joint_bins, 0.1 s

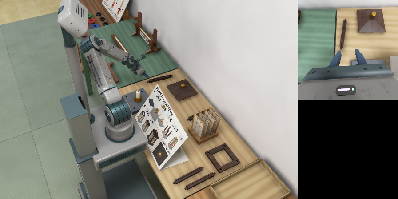R joints -95 58 -46 108 27 10 41, 432 426 143, 59 2 -81, 7 -100 3, 46. Torso joints 594. Base. Camera -248 -878 1498, 32 59 -74, 89 -46 2

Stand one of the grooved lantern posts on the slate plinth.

126 148 120 113 134 135 142 106 128 128 128 128
